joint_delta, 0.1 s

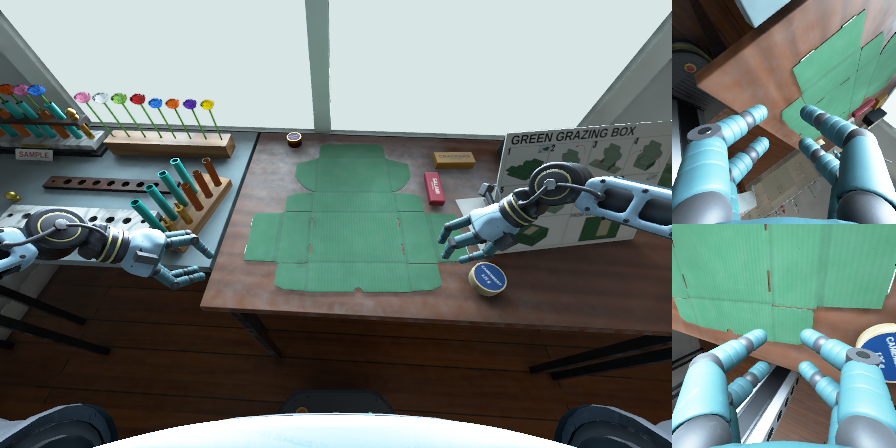R joints 103 73 -122 109 -69 56 -65, 423 -254 113, 0 43 -90, -1 -90 -43, 30, tips 19 -23 131, 19 23 131, -19 23 131, -19 -23 131. L joints 18 94 -45 115 -55 43 -36, 392 287 110, 19 -61 -77, 78 -38 50, 30, tips 19 23 131, 19 -24 131, -19 -24 131, -19 23 131. Torso joints 725. Base. Head 0 54. Camera 125 1 615, 59 0 -81, 0 -100 0

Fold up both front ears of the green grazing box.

R498499499498500497498499t500500499i500501500m500501500r500500500 L665390364496405539486499t500500500i500500500m500500500r500500501 T502 B500500500
